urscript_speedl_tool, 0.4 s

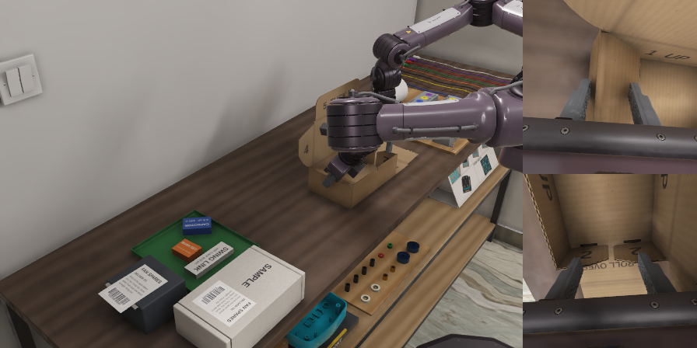R 329 743 1348, 0 100 1, -73 -1 68, 68. L 186 759 1198, -24 84 49, 66 -23 71, 46. Base. Camera 823, 0 53 85, 100 1 0

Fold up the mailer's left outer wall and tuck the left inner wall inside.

speedl(in_tool([-0.002, 0.000, 0.000, 0.00, 0.00, 0.00]), a=5) # right
rq_move(98) # right
speedl(in_tool([-0.006, -0.003, 0.010, 0.16, 0.04, 0.10]), a=5) # left
rq_move(150) # left
set_base([0.000, 0.000, 0.000])
